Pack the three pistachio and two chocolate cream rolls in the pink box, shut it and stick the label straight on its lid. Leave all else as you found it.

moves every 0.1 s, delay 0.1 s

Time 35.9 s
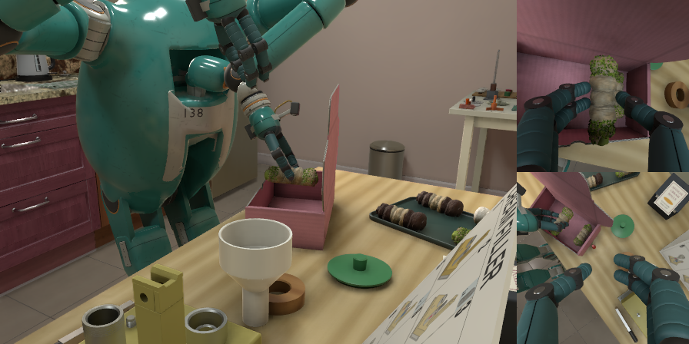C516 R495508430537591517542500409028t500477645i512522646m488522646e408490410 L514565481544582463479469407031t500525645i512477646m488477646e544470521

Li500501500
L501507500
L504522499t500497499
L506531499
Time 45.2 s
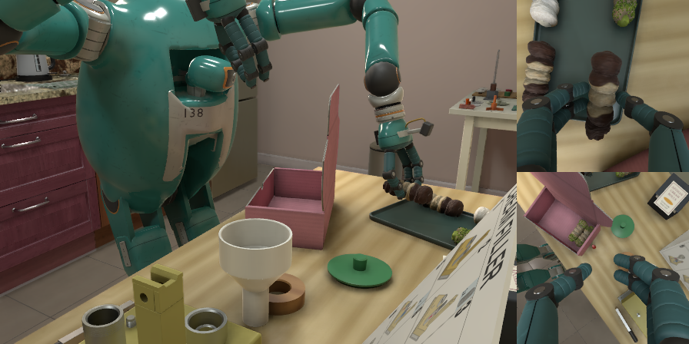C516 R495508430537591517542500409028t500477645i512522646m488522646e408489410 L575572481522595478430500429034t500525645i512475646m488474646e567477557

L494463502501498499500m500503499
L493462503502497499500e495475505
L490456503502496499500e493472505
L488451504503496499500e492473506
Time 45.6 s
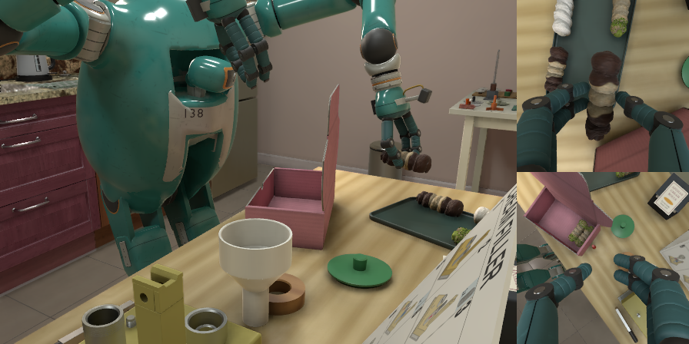C516 R496508430537591517542500409028t500477645i512522646m488522646e408490410 L572555482524595481432503427033t500525645i512475646m488475646e566468560

L488447504503496499500e490472506
L486450505503495499500e489473504
L483451505503494499500e488474503
L479452506504494499500e487475501
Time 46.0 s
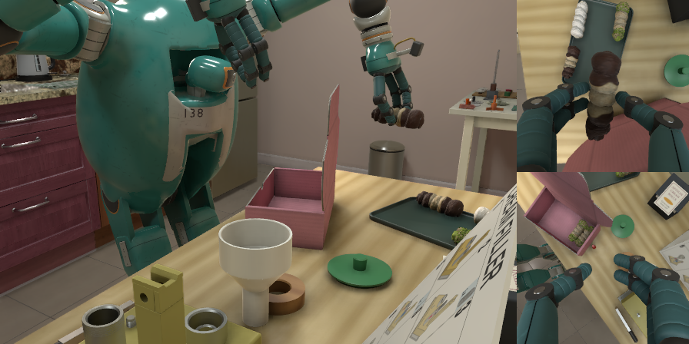C516 R495508430537591517542500409028t500477645i512522646m488522646e408490410 L566533484527595487438507422033t500525645i512475646m488475646e562455563

L473455507504494498500e485474499
L467461508504494498500e483475494
L461468509505493498500
L455476510505493497500
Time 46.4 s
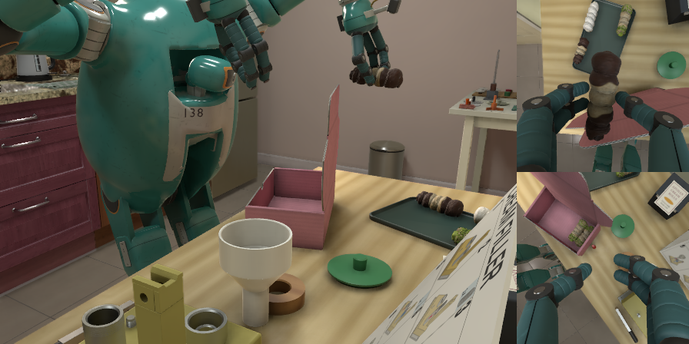C516 R495508430537591517542500409028t500477645i512522646m488522646e408490410 L554514488531595495446513417033t500525645i512475646m488475646e555444563

L450487510504493497500
L449496511504493498500
L450508512505492498500e478486475
L454519512505492497500e477490470
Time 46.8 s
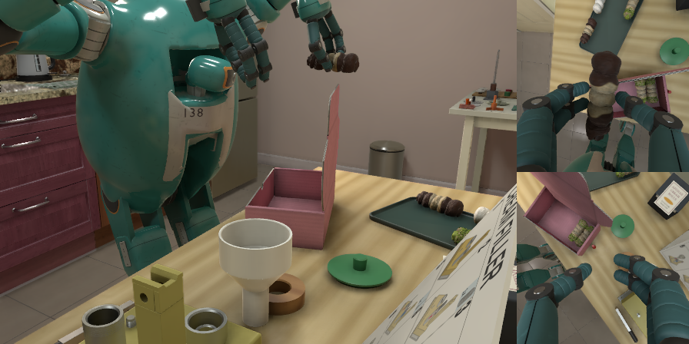C516 R495508430537591517542500409028t500477645i512522646m488522646e408489410 L532509493535593505456521413033t500525645i512475646m488475646e547436556

L463531511505492496500e481498467
L474543510505492497500e486508464
L485549508504493497500m500501500e491515466
L494551506503495497500m500502500e495520468
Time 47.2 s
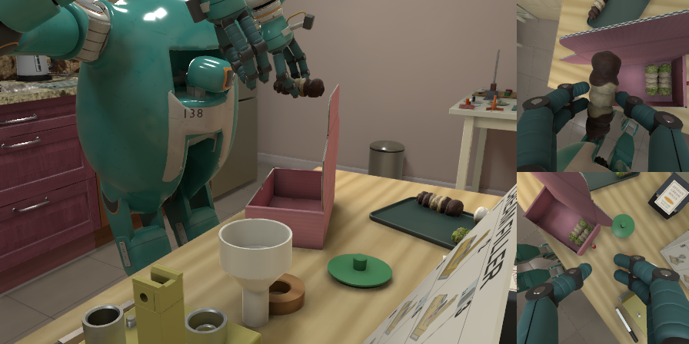C516 R495509430537591517542500409028t500477645i512522646m488522646e408490410 L518525498540590516468530410033t500525645i512475646m488475646e538435541

L498552506502495498500i500503500e497524470
L500555506502495498500e499529470
L503552503502496498500t500496499
L504549502
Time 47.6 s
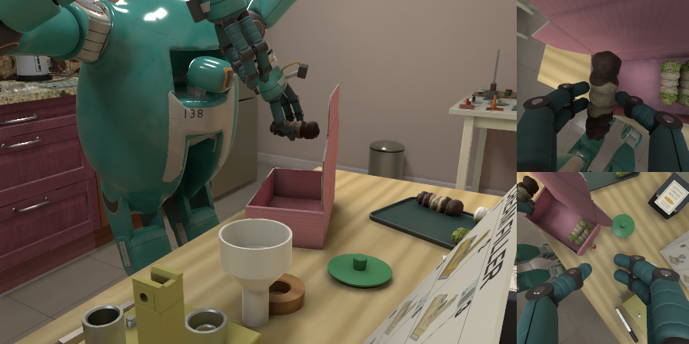C516 R495508430537591517542500409028t500477645i512522646m488522646e408490410 L517548501542588523476535409032t500525645i512475647m488475646e536446527

L505541501500499500500
L506530499
L504516499500500500500
Lt500497499
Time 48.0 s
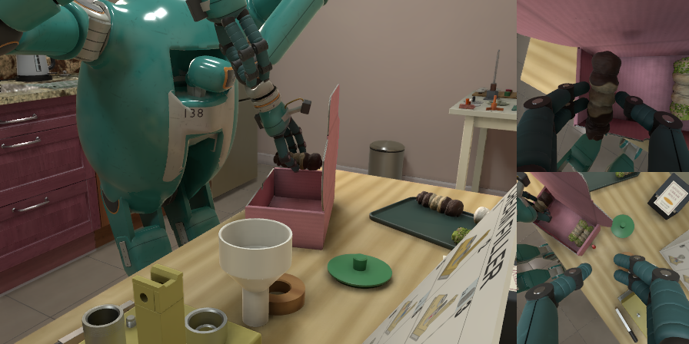C516 R496508430537591517542500409028t500477645i512522646m488522646e408490410 L519564502542587524478536409032t500524645i512475647m488475646e536458519

hold
hold
L503511501
L505523502
L506528503500500499500
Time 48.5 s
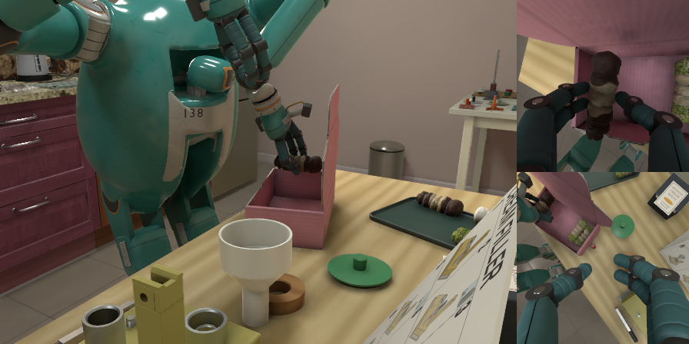C516 R495508430537591517542500409028t500477645i512522646m488522646e408490410 L520566502542587524478536409032t500524645i512475647m488475646e537461518

L505526503e499517492
L503521503e499514494
L502516501499500500500e500511496
L501514501e499510497
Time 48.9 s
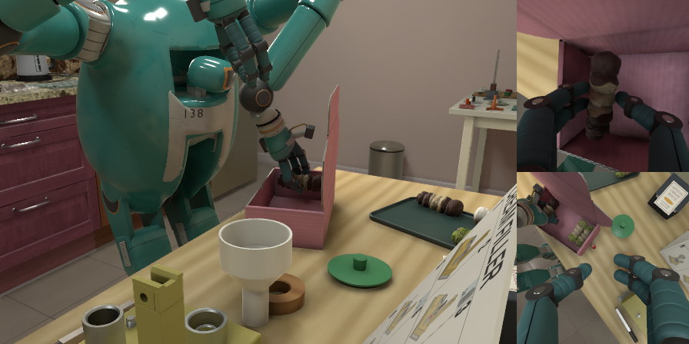C516 R495508430537591517542500409028t500477645i512522646m488522646e408490410 L522577503543587524478536409032t500524645i512475647m488475646e537469515

L500513500
L500512500
L500512501t500498500i500502500m500501500
L500507500t500499500i500501500
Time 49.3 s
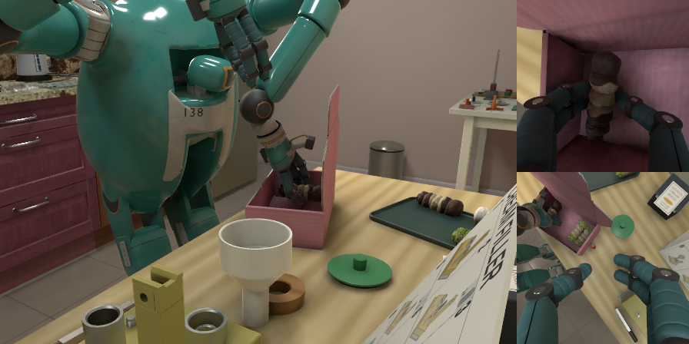C516 R495508430537591517542500409028t500477645i512522646m488522646e408489410 L522583503543587524478536409032t500524645i512475647m488475646e537473513

Lt500501500i500499500m500499500
Lt500502500i500498500m500498500
Lt500503500i500496500m500496500
Lt500503500
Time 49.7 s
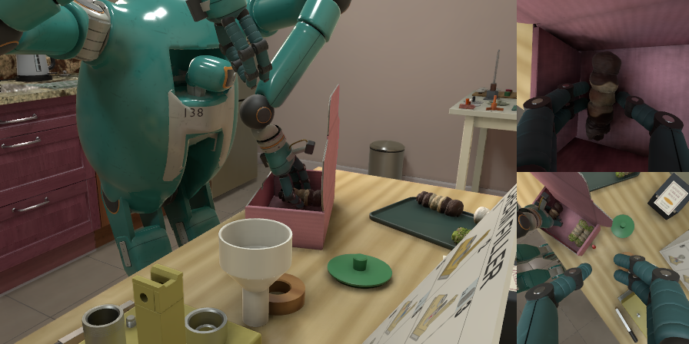C516 R495508430537591517542500409028t500477645i512522646m488522646e408489410 L522585503543587524478535409035t500526645i512474647m488474646e537475513

Lt500503500i500497500m500499500
hold
Lm500499500
Lt500501500
Lm500499500
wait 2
L498484498
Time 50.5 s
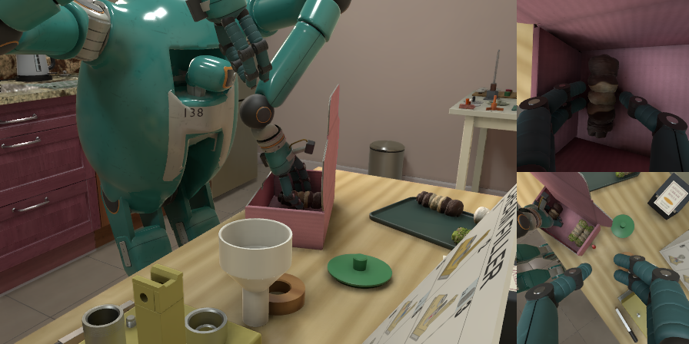C516 R495508430537591517542500409028t500477645i512522646m488522646e408489410 L522585503543587524478535409042t500530645i512471647m488471646e537475513

L496466495
L494455493
L494450494
L497446496499501500500
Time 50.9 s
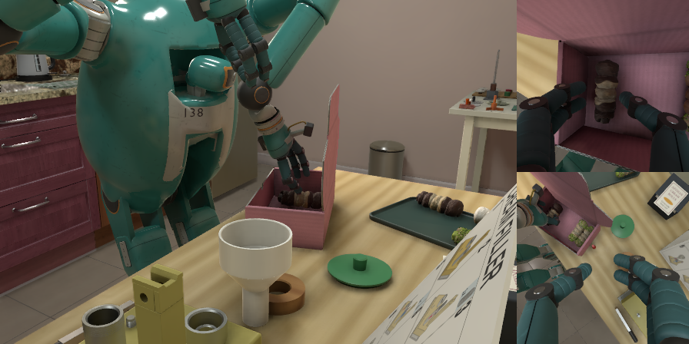C516 R495508430537591517542500409028t500477645i512522646m488522646e408489410 L520573501543587523478535409042t500530645i512471647m488471646e536465516

L500445498498503500500t500501500e500458524
L504446501498505501500e502459530
L508446503497506501500
L511446505496507500500
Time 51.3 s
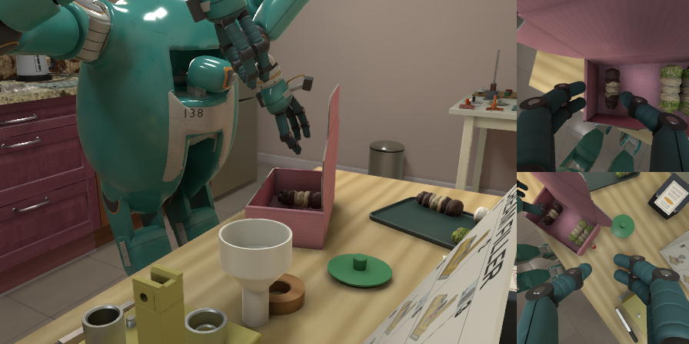C516 R495509430537591517542500409028t500477645i512522646m488522646e408490410 L521549500543588519474533409043t500531645i512471647m488471646e537447527

L514448507496508500500
L517449507495509501500
L521451507494510501500e512481558
L530458507494511500500e513490558
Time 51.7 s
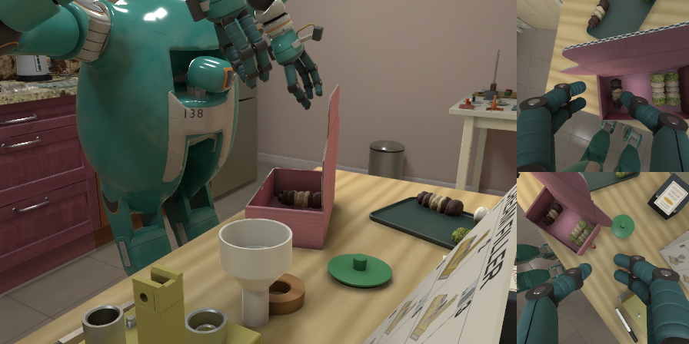C516 R495508430537591517542500409028t500477645i512522646m488522646e408490410 L527525502544590507462525411043t500531645i512471647m488471646e542434548

L538467505494511500500
L546486501494510501500
L551504498495510500500
L551518496495509499500
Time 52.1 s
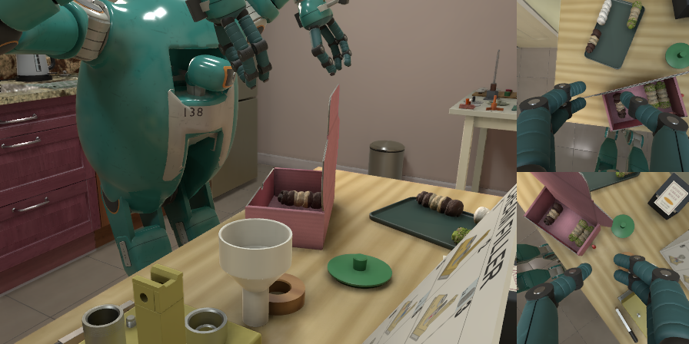C516 R495508430537591517542500409028t500477645i512522646m488522646e408490410 L545512504542590489446515417043t500531645i512471647m488471646e552438576

L548526496495508499500
L545531497495509499500e514523519
L543534498495509500500
L541536499495509500500
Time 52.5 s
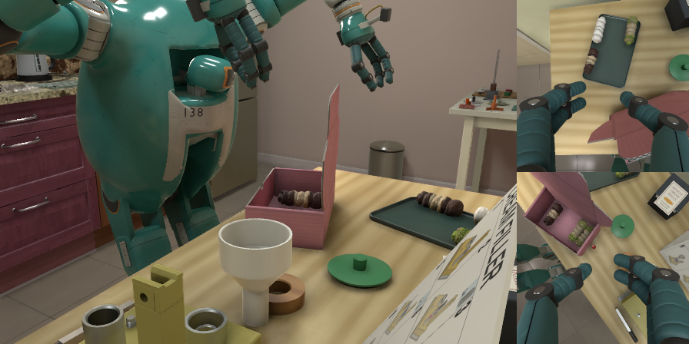C516 R495508430537591517542500409028t500477645i512522646m488522646e408489410 L564522502540589479436510423043t500531645i512471647m488471646e558446583

L540539500495509499500
L538540499495510499500
L536541499495510500500
L535542500495509500500e508521501
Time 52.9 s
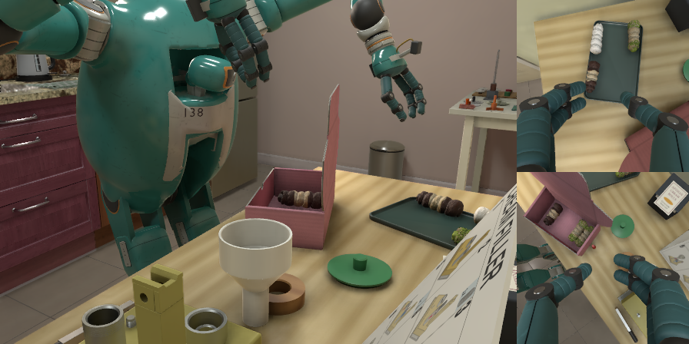C516 R495508430537591517542500409028t500477645i512522646m488522646e408489410 L581539501536587467426505433043t500531645i512471647m488471646e563458589

L533543500495508500500e508520496
L528544499496507499500
L521543499497506499500
L511536499
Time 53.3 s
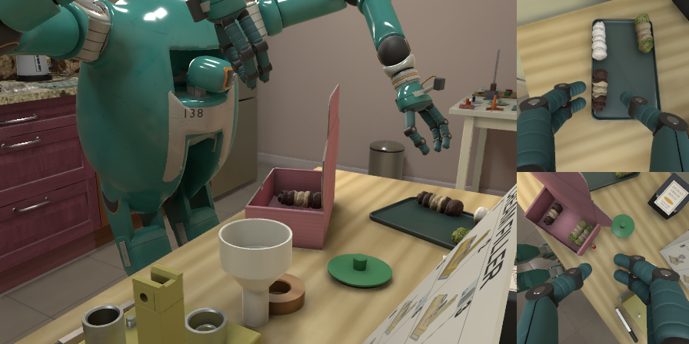C516 R495509430537591517542500409028t500477645i512522646m488522646e408490410 L596558501531585457418501442043t500531645i512471647m488471646e567467588

L503529500
L500516500
L500505500500500500500
hold
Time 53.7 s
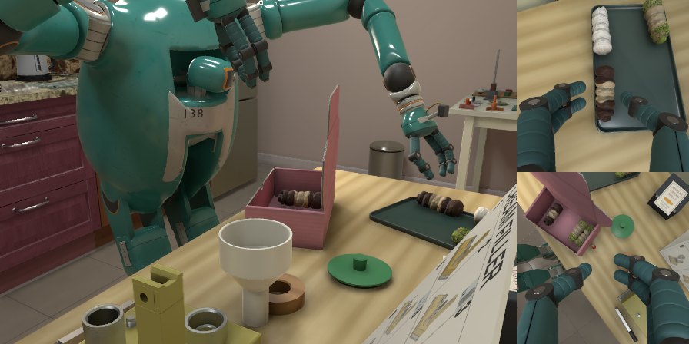C516 R495508430537591517542500409028t500477645i512522646m488522646e408490410 L598570500530584455417500445043t500531645i512471647m488471646e569475585

hold
L501513495
L503525490500499500500
L503527491
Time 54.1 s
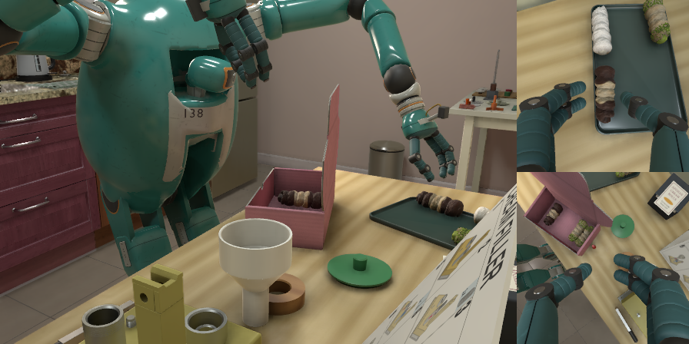C516 R495508430537591517542500409028t500477645i512522646m488522646e408490410 L599573500530584455417500445043t500531645i512471647m488471646e570476584

L502522494e502514488
L498516495
L493509494
L491506494
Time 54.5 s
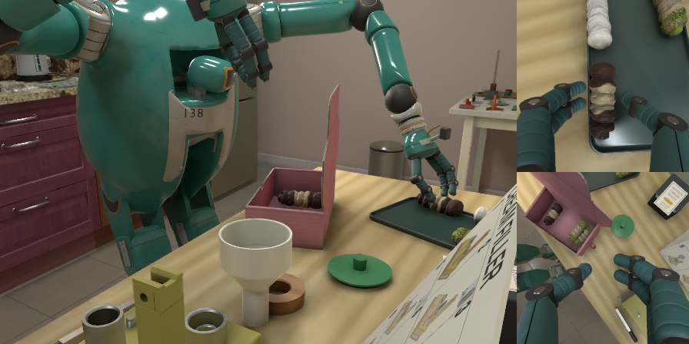C516 R495508430537591517542500409028t500477645i512522646m488522646e408489410 L599582496531584455417500444043t500531645i512471647m488471646e571483578

L491503494
L493506496
L496508498
L499506499
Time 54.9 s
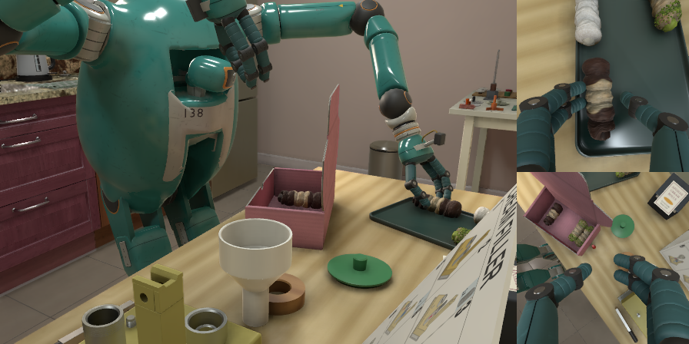C516 R495508430537591517542500409028t500477645i512522646m488522646e408490410 L595585494531584455417500444043t500531645i512471647m488470646e571486577

hold
Li500499499
Lt500496500i500505499m500504500
Lt500495500m500505500
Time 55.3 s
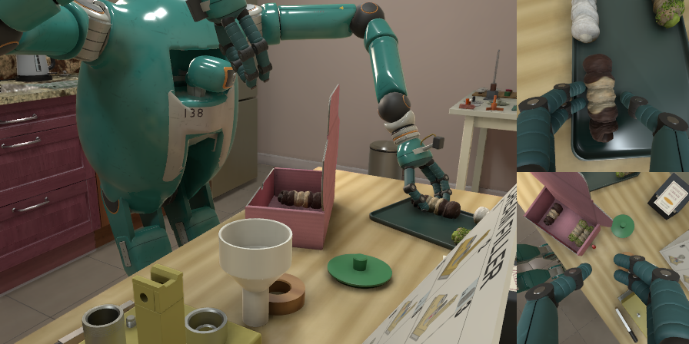C516 R495508430537591517542500409028t500477645i512522646m488522646e408490410 L595586494531584455417500444044t500531645i512470647m488470646e571488576

Lt500495500
Lt500495500i500504500m500505500
Lt500501500i500499500m500505500
Lt500499500i500500501m500501500
Lt500495498i500503499m500502499
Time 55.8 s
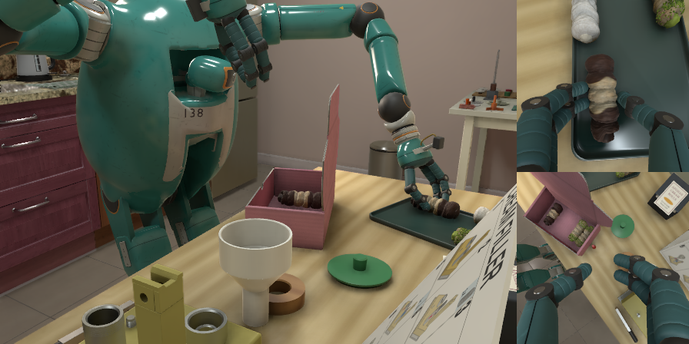C516 R495508430537591517542500409028t500477645i512522646m488522646e408490410 L595586494531584455417500444035t500527646i512473647m488475647e571487576

Lt500493498
hold
Lm500503499
Lt500496499
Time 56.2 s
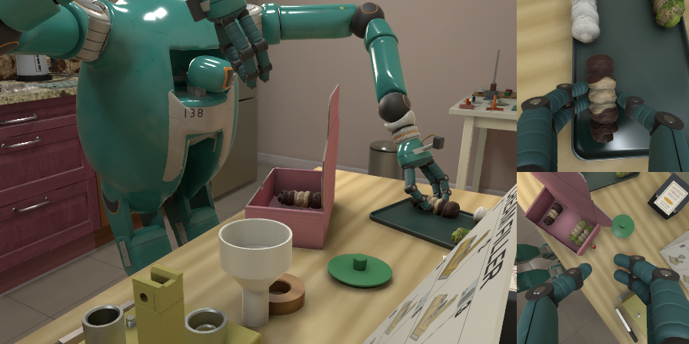C516 R495508430537591517542500409028t500477645i512522646m488522646e408490410 L595586494531584455417500444034t500525645i512474646m488475646e571488576

Li500504499
hold
L500497500
L500486500
L500474500
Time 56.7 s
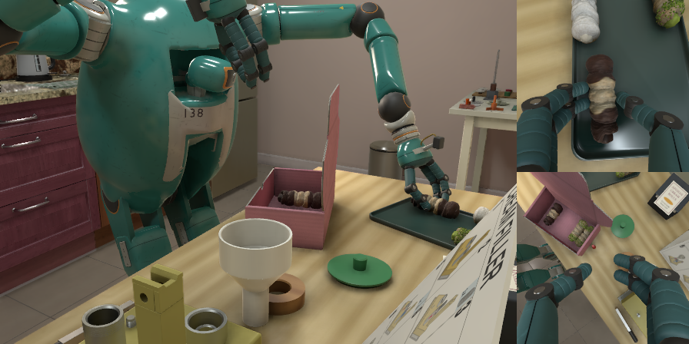C516 R495508430537591517542500409028t500477645i512522646m488522646e408490410 L595586494531584455417500444033t500525645i512474646m488476646e571487576

L499468500
L498467501e496474506
L495467501500499500500
L492467500500498500500
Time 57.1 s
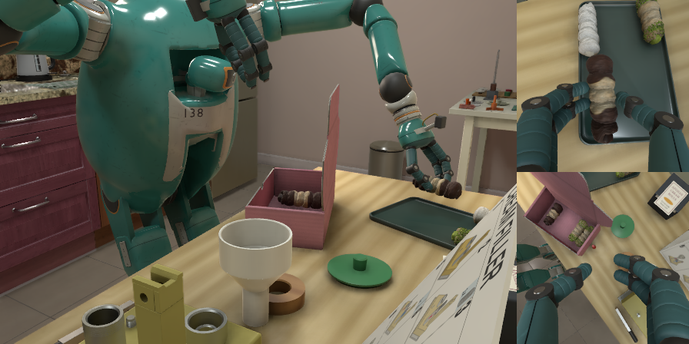C516 R495508430537591517542500409028t500477645i512522646m488522646e408489410 L595573494531584455417500444032t500525645i512474646m488476646e570478579

L489467500501498500500
L486465500501498500500
L482460501501497500500e493477509
L478456502502496500500e492476509
